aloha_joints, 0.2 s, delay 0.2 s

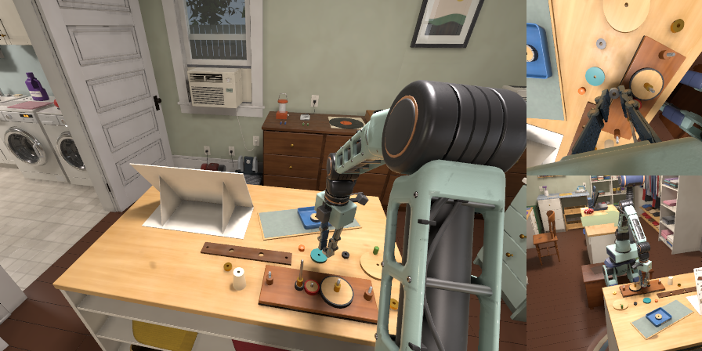R joints 18 30 10 101 -7 50 58, 520 -85 115, 0 0 -100, -89 -45 0, 21. Torso joints 385. Base. Camera 10 131 685, 85 -4 -52, -4 -100 0
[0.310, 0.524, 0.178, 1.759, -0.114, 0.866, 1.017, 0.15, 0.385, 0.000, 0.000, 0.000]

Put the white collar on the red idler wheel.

[0.138, 0.340, 0.055, 1.995, -0.024, 0.812, 1.642, 0.09, 0.385, 0.000, 0.000, 0.000]
